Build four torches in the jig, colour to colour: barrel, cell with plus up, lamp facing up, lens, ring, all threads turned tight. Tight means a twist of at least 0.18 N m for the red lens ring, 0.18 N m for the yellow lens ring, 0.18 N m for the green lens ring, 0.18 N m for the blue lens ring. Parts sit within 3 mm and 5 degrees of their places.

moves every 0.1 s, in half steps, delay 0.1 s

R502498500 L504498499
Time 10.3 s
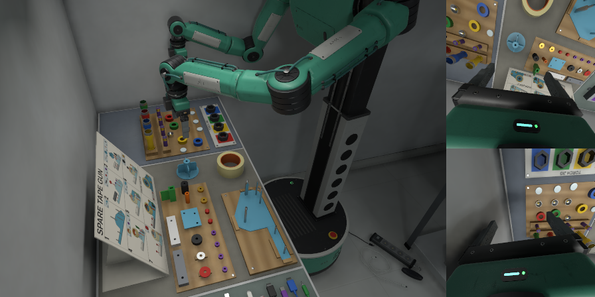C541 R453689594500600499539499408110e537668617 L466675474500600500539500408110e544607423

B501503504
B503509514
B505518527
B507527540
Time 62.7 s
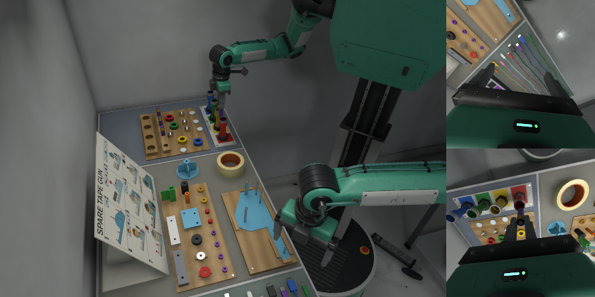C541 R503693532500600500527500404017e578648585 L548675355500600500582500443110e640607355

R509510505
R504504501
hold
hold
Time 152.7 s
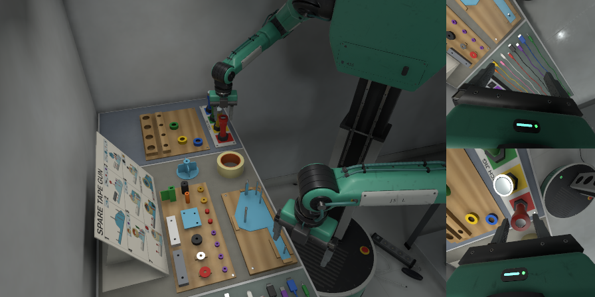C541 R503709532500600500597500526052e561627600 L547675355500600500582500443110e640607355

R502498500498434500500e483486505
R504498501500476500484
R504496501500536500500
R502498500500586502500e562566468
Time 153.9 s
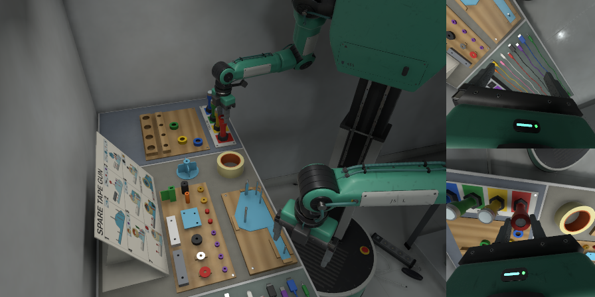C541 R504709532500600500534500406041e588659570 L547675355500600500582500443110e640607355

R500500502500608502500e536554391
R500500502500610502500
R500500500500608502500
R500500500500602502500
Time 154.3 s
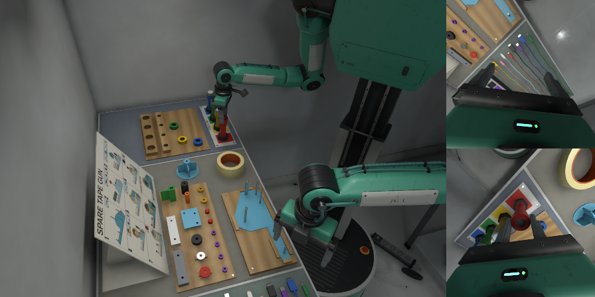C541 R504709532500600500454500411041e594669545 L548675355500600500582500443110e640607355

R502500500500568500500
R502500502500524500511
R500500502498464500500
R501500504498414500500
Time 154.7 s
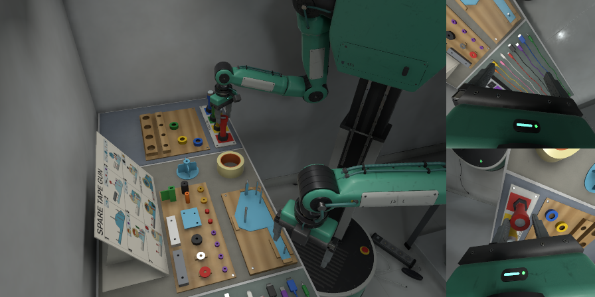C541 R504710532500600500445500416052e594671540 L547675355500600500582500443110e640607355

R503498504500394500500
R502498502500390500500
R502498500498390500500
R502498500498392500500
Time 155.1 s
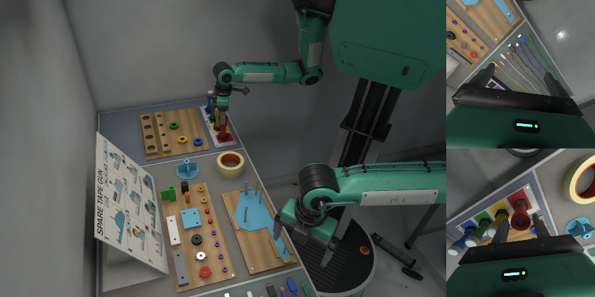C541 R504709532500600500516500401052e590662564 L548675355500600500582500443110e640607355

R502496502500392500500
R502496502500392500500
R502498502498392498500
R502498502498392498500
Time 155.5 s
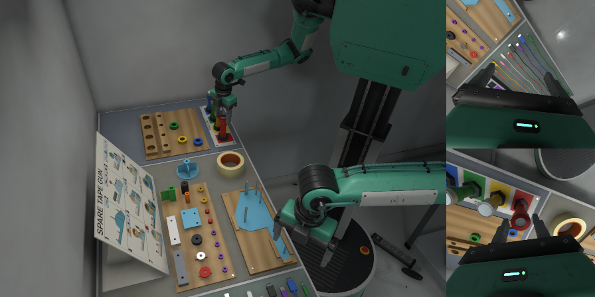C541 R504709532500600500584500446052e579648585 L547675355500600500582500443110e640607355

R502498502500392500500e437432562
R502496502498390500500
R502496500498392500500
R502498502500400500500
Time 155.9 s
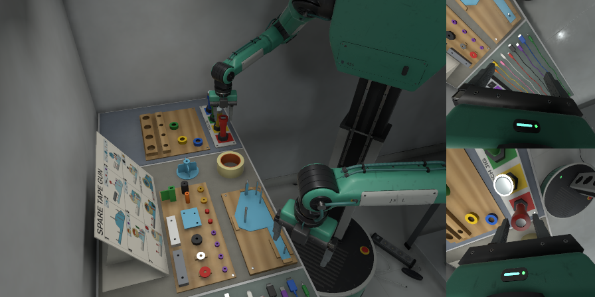C541 R503709532500600500597500525052e565631598 L547675355500600500582500443110e640607355

R504498501500432500500
R504498501500476500485
R502496500500536500500e528532486
R502496500500586500500
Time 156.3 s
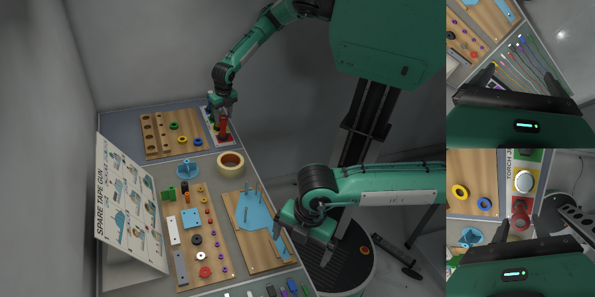C541 R503709532500600500591500542042e561628600 L547675355500600500582500443110e641607355

R504498499500606502500
R502498500500608502500e572580444
R502498500500608502493
R502500498500608502500
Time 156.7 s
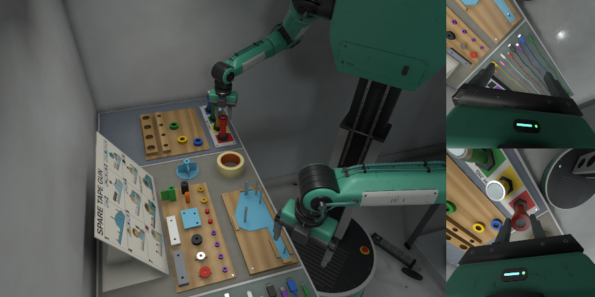C541 R504709532500600500588500453041e577644588 L548675355500600500582500443110e641607355

R500500498500610502504
R500500500500608502500e551570411
R500500500500608502500
R502500500500610502500
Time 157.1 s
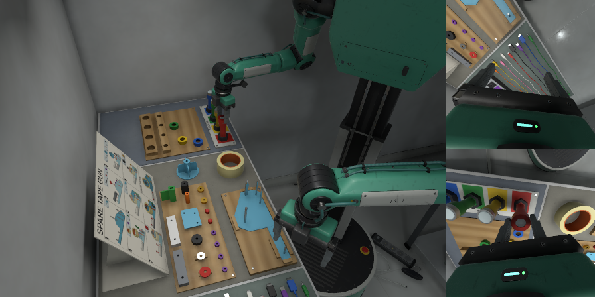C541 R504709532500600500535500406041e588659569 L547675355500600500582500443110e640607355

R502500500500610500500
R500500500500608500500
R500500500500610500500
R502500500500602502500
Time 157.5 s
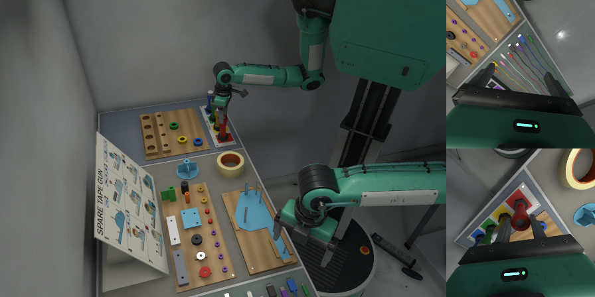C541 R504710532500600500454501411041e594669546 L547675355500600500582500443110e640607355

R502500502500568502500
R500500502498522500511
R500498502498464500500
R501498504500414502500
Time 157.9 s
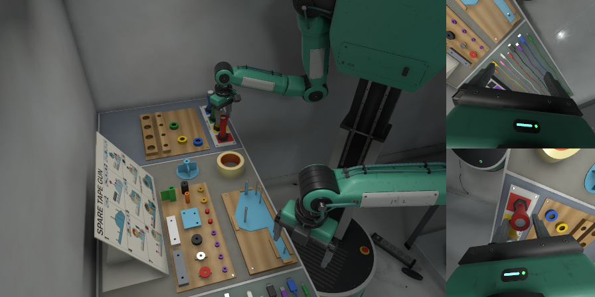C541 R504710532500600500438500422052e594671541 L548675355500600500582500443110e641607355

R501498504500394500500
R502498502500390500500
R502498502500390500500
R502498500500390500500
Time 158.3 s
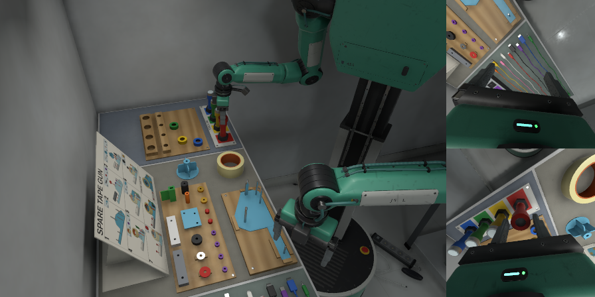C541 R504709532500600501515501401052e590662564 L548675355500600500582500443110e640607355

R502498500498390498500
R502498502498392498500
R503498504498394500500
R502496502498392500500e442434570
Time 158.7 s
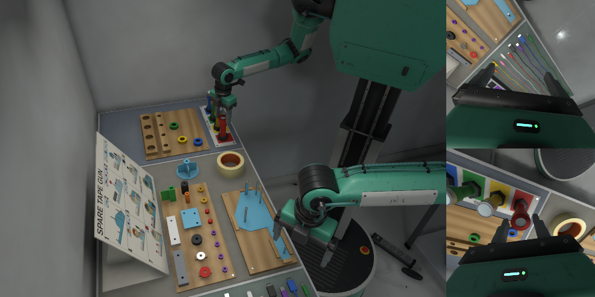C541 R504709532500600500584500445052e579647585 L547675355500600500582500443110e640607355

R502496502500392500500
R502496500500392500500
R502498500498392498500
R502498502498398498500e431432537
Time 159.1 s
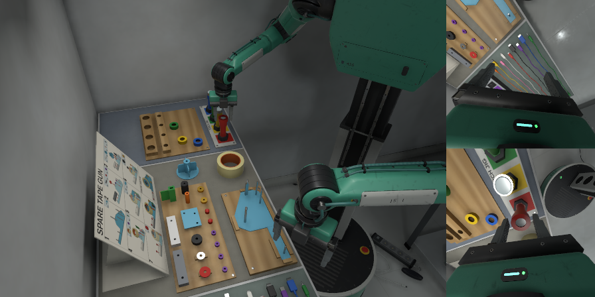C541 R503709532500600500597500525052e564631598 L547675355500600500582500443110e640607355

R504498501500432500500
R504496501500470500500
R504496501498490500500
hold
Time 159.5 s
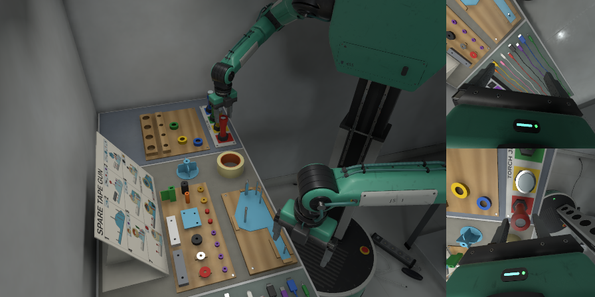C541 R503709532500600500583500556052e558625601 L547675355500600500582500443110e641607355

R502498500
hold
hold
hold
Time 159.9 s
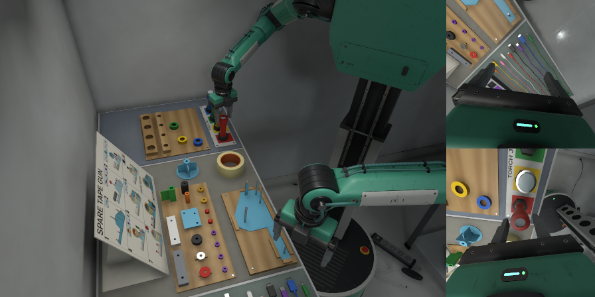C541 R503709532500600499583500556052e558625601 L547675355500600500582500443110e640607355

R502498500500548502485
R502498500502594502500
R504498499502608500500e572580453
R502498500500608500493
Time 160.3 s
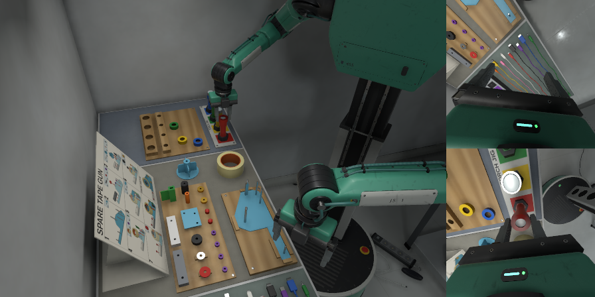C541 R503709532500600500600500503042e569636595 L547675355500600500582500443110e641607355

R502498500500608502500
R502500500500610502500e562576428
R502500500500610500504
R502498500500608500500
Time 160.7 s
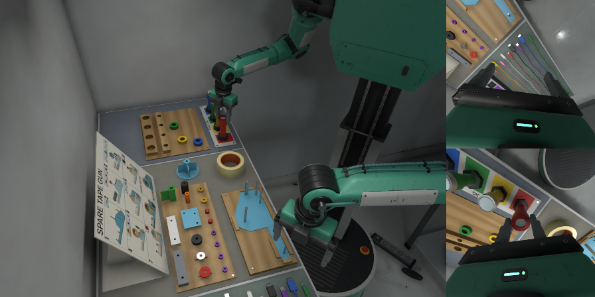C541 R504709532500600500570500428041e583652580 L548675355500600500582500443110e640607355

R502500500500608500500
R502500500500608500500e541560397
R502500500500610500500
R502500500500608502500
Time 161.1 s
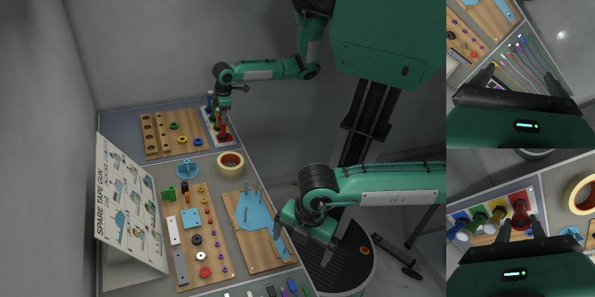C541 R504710532500600500493500400041e592665558 L547675355500600500582500443110e640607355

R500500500498608502500
R500500500498604500500
R500500500498568500500
R500500500498524502511
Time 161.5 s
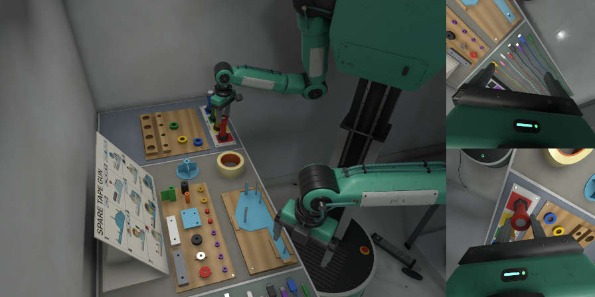C541 R505710532501600500430501428041e594672537 L548675355500600500582500443110e640607355

R500498502500464502500
R500498502500414502500
R501498504500392500500
R501498504498388500500
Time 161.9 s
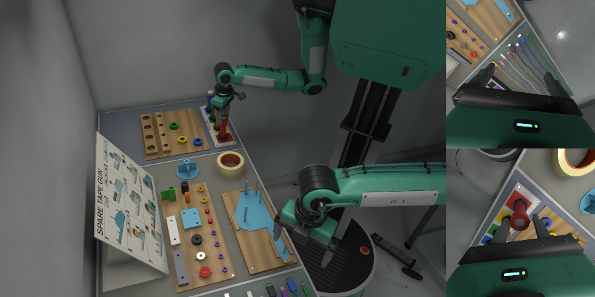C541 R504710532500600501473501404052e593667552 L548675355500600500582500443110e641607355

R502498502498390500500
R502498500500392500500
R502498500500392500500
R502498502498392498500
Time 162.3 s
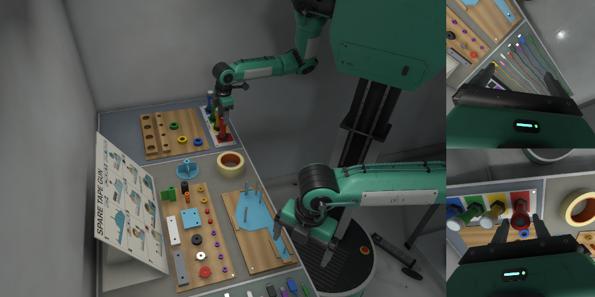C541 R504710532499600501554501416052e585655575 L547675355500600500582500443110e640607355

R502498502498392498500
R502496502500392500500
R502496502500390500500e435430565
R502498502498392498500
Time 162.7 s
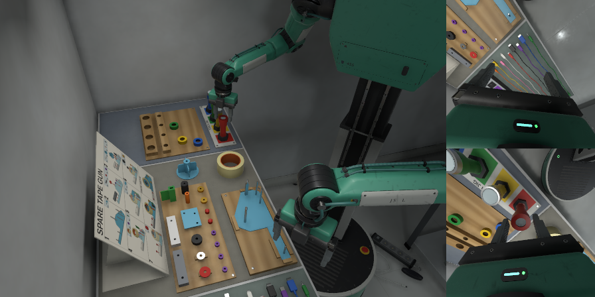C541 R503709532500600500599500483052e572640592 L547675355500600500582500443110e640607355

R502498502498392498500
R502498502498400500500
R502498502498432500500
R504496499500476500485
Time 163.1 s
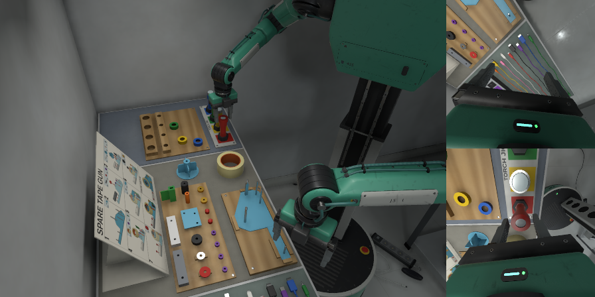C541 R503709532500600500586500552052e558625601 L547675355500600500582500443110e640607355

R504496499500536500500e530534485
R502498500500586502500
R502498500500606502493
R502498500500610502500e570580445
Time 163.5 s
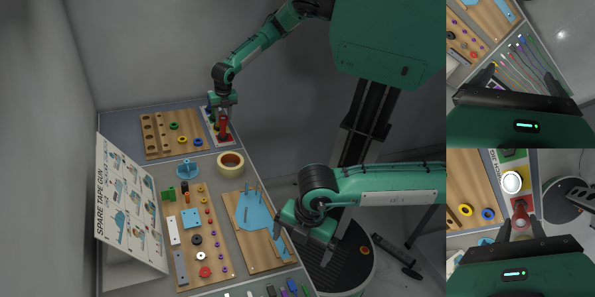C541 R503709532500600500600500504041e568635595 L548675355500600500582500443110e641607355

R502500500500610502500
R502500500500610502500
R500498500500610500500e556572419
R500500500500608500500
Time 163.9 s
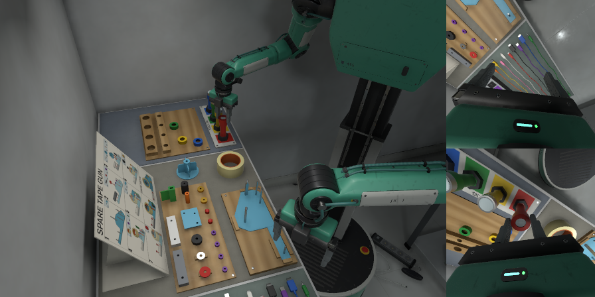C541 R504709532500600500569499428041e583652580 L547675355500600500582500443110e640607355

R502500500500608502500
R502500500500608502500
R502500500500610500500
R500500500500608500500
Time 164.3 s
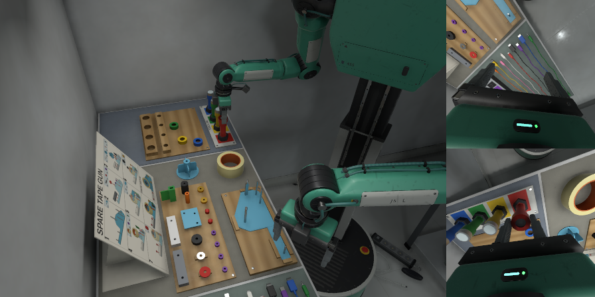C541 R504710532500600500483500401041e592664559 L548675355500600500582500443110e640607355

R500500500500608500500
R500500500498602502500
R502500500498568502500
R502500500498524502511
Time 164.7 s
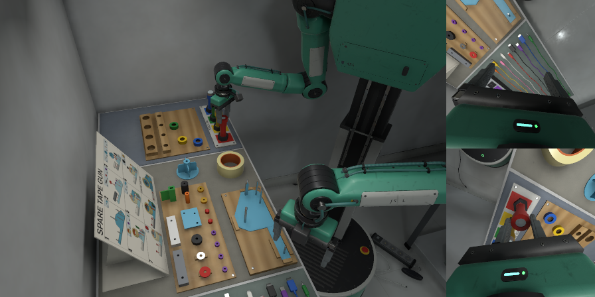C541 R505710532500600501429501429045e595671539 L548675355500600500582500443110e640607355

R500500502498464500500
R500498502500414500500
R501498504500394500500
R503498504498390500500
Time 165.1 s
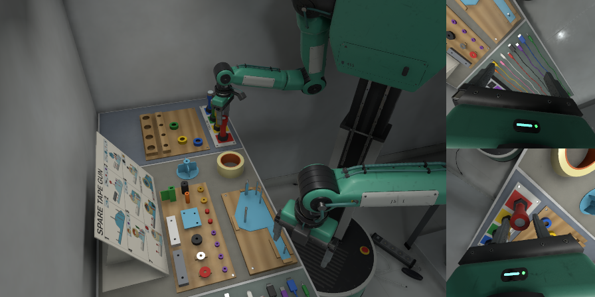C541 R504710532500600501474501403052e593667553 L548675355500600500582500443110e641607355

R502498502498392500500
R502498500500390500500
R502498500500390500500e455444590
R502496502498392500500
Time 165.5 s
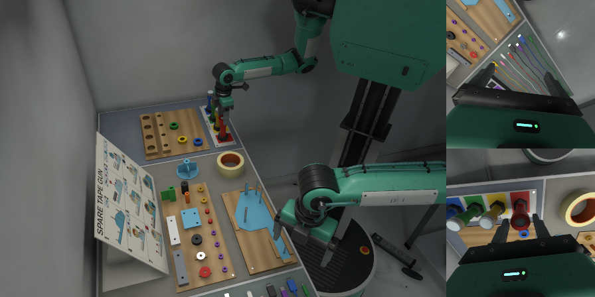C541 R504710532500600501555501416052e585655576 L547675355500600500582500443110e640607355

R502496502498394498500
R502498502500392498500
R502498502500392500500
R502498502498390500500e432428555
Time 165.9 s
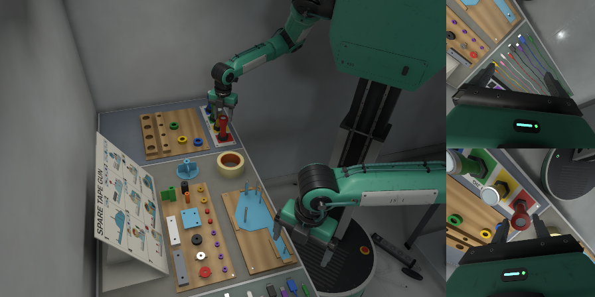C541 R503710532500600500599500483052e572639592 L547675355500600500582500443110e640607355

R502498502498390500500
R502498502498398500500
R502496502500432500500
R502496500500468500500
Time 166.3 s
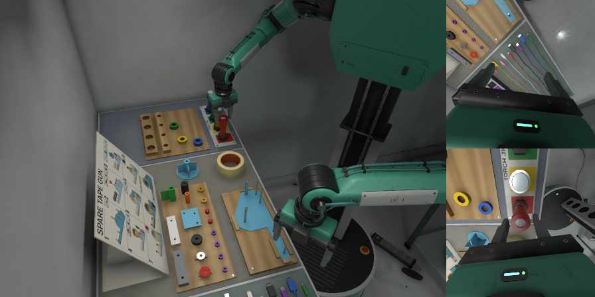C541 R503710532500600500585500552052e558625601 L547675355500600500582500443110e640607355

hold
hold
R504498501
hold
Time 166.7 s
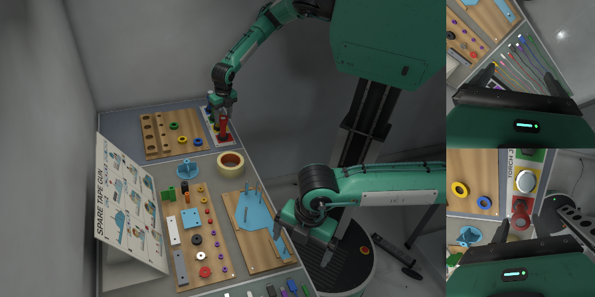C541 R503709532500600500583500555052e557624601 L548675355500600500582500443110e641607355

R502498502500508500485
R502498500500546500500e534540483
R502498500500586500500
R504498499500606502500
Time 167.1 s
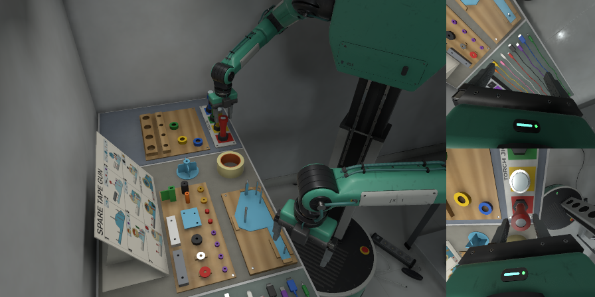C541 R503709532500600500597500524052e564631598 L547675355500600500582500443110e640607355

R504498499502610502500e572580444
R502500500502608500500
R502500500500608500493
R502500500500608500493
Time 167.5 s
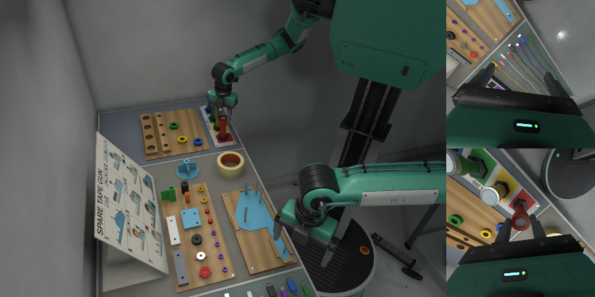C541 R504710532500600500583500444042e579647585 L547675355500600500582500443110e640607355

R502500500500608502500e553570411
R502500500500610502504
R502500500500610500500
R500500500498608500500
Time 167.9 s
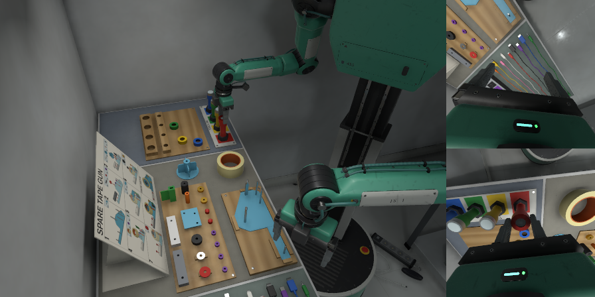C541 R504710532500600501514501401042e590662565 L548675355500600500582500443110e640607355

R500500500498608502500
R500500500500608502500
R500500500498602500500
R500500500498568500500
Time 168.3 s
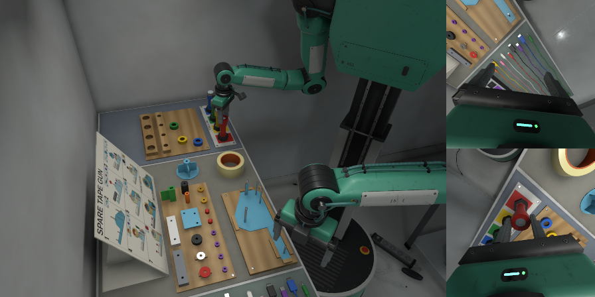C541 R505710532501600500438501422042e594671541 L548675355500600500582500443110e640607355

R500500500498524502511
R498500502500464502500
R498500502500414502500
R501498506500394500500
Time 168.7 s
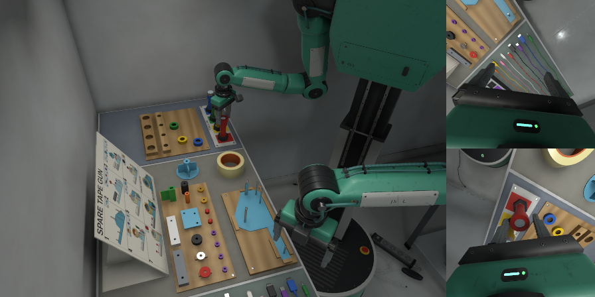C541 R504710532500600501463501407053e594669547 L548675355500600500582500443110e641607355

R503498504498390500500
R502498502498390500500
R502498500500390500500
R502498500500390500500
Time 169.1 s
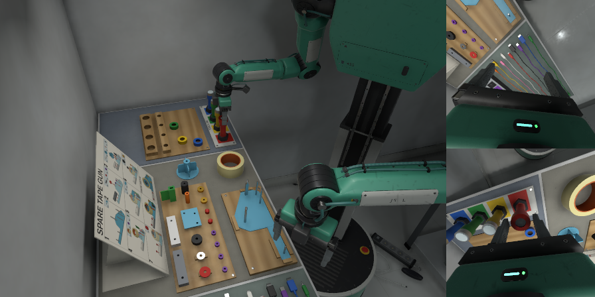C541 R504710532499600501536501407053e588658571 L548675355500600500582500443110e640607355

R502496502498392498500
R502496502498392498500e443436578
R502498502500394500500
R502498502500392500500
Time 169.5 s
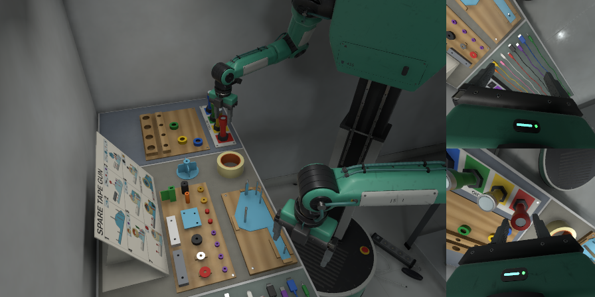C541 R504710532500600500593500463053e576643589 L547675355500600500582500443110e640607355

R502498502498390498500
R502498502498392498500e426428546
R502496502498398500500
R504496499498432500500
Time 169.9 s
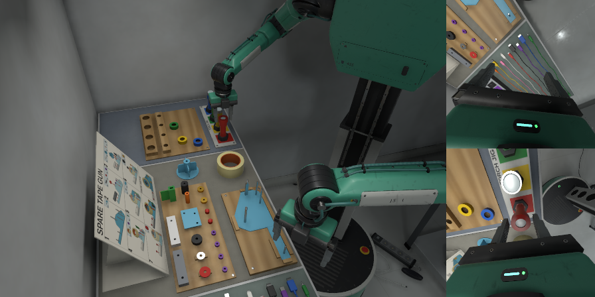C541 R503710532500600500587500548053e560627600 L547675355500600500582500443110e640607355

R504498499500476500484
R502498500500534500500
R502498500500582502500e560562471
R502498500500602502500
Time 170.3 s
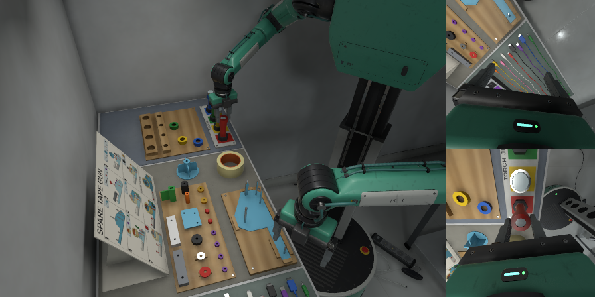C541 R503710532500600500597500525041e564631598 L547675355500600500582500443110e641607355

R502498500500604502494
R502498500500604502500e568576441
R502498500500604502500
R500498500500602502500
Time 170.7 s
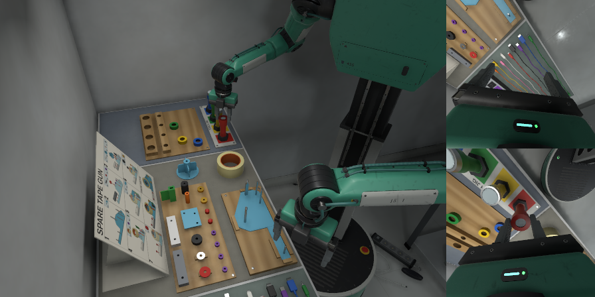C541 R504710532500600500586500449041e579647586 L547675355500600500582500443110e640607355

R500498500500598502500
R502500500500566502500
R502500502500522500511
R502498502500464500500
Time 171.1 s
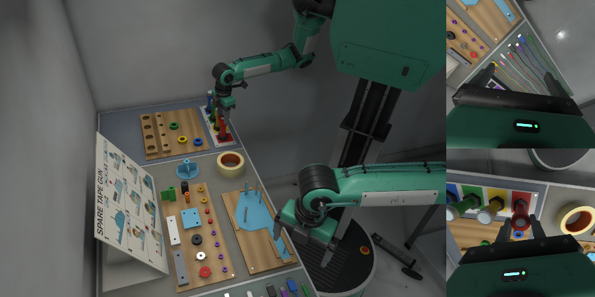C541 R504710532500600500556500417052e585655576 L548675355500600500582500443110e640607355

R502498502500416500500e459452561
R502498502498394500500
R502498502498396500500
R502498502500432500500
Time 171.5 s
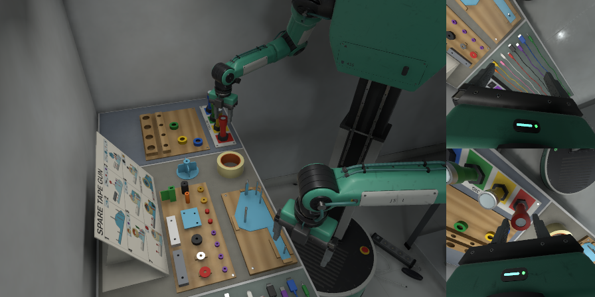C541 R503710532500600500597500475052e575642590 L547675355500600500582500443110e640607355

R504496499500476500482
R504496499500532500500
R504498499500574500500e547554450
R504498499498572500500
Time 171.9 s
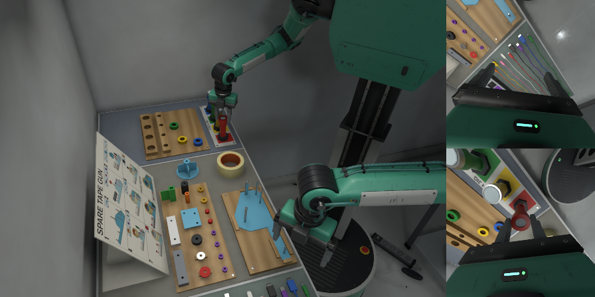C541 R503710532500600500589500454041e577645587 L547675355500600500582500443110e641607355

R504498499498550500500
R502498500500540500490
R502498500500536498500
R502498500498536500500
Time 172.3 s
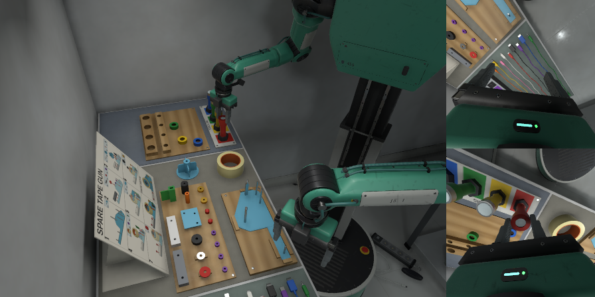C541 R504710532500600500569500427041e582651580 L547675355500600500582500443110e640607355

R504498499498536500500
R502498500500536500500
R502498500500536500500
R502498500498536500500
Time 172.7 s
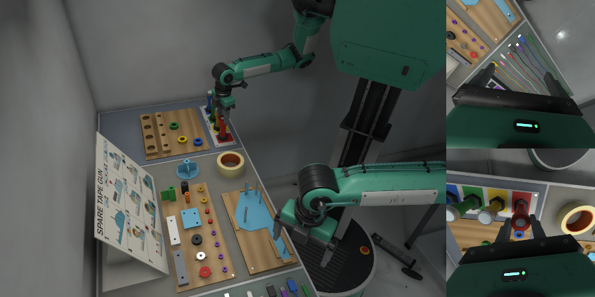C541 R504710532500600501546500411041e586656574 L547675355500600500582500443110e640607355

R502498500498536500500
R502498500500536502500
R502498500500538502500e516526459
R502498500498538502500
